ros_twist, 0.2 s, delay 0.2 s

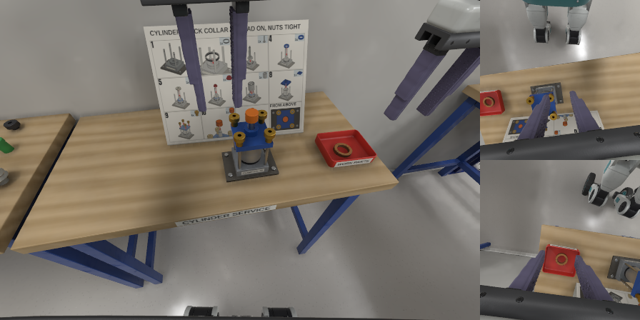R 463 -322 198, 0 0 -100, -19 98 0, 62. L 404 34 258, 0 0 -100, -19 98 0, 42. Base. Head 0 50. Camera 147 1 425, 64 1 -77, 1 -100 0

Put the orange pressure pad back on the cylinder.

finished: true
